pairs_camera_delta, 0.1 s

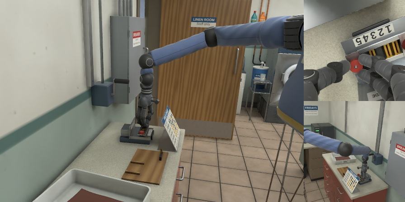R -39 126 1467, -4 95 30, -55 23 -80, 13, tips 0 -18 176, 15 16 177, -15 18 177. Camera 650, 3 -95 -30

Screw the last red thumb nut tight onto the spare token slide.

position x=+0 y=+0 z=-1 rotation rx=-0.7 ry=+22.8 rz=+7.2 grip=-13 thumb thumb_x=+0 thumb_y=+10 thumb_z=-4 index index_x=+0 index_y=-6 index_z=-2 middle middle_x=+0 middle_y=-8 middle_z=-3
